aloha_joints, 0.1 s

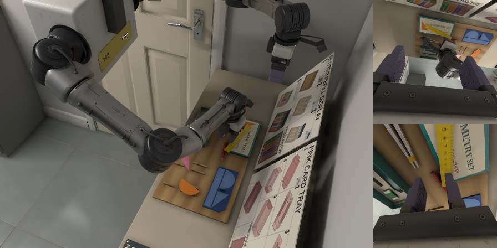R joints 63 13 -88 86 65 -85 -2, 489 12 59, -1 0 -100, 97 -24 -1, 34. L joints 88 19 -73 76 84 -105 56, 606 84 350, 0 0 -100, 0 -100 0, 94. Torso joints 404. Base. Camera 663 -805 1048, -25 61 -75, 93 37 -1
[1.540, 0.329, -1.277, 1.324, 1.470, -1.839, 0.976, 1.00, 1.107, 0.230, -1.533, 1.503, 1.132, -1.477, -0.041, 0.37, 0.404, 0.000, 0.000, 0.000]

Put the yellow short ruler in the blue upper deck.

[1.540, 0.330, -1.277, 1.325, 1.471, -1.839, 0.977, 1.00, 1.105, 0.202, -1.521, 1.411, 1.128, -1.453, -0.063, 0.37, 0.404, 0.000, 0.000, 0.000]
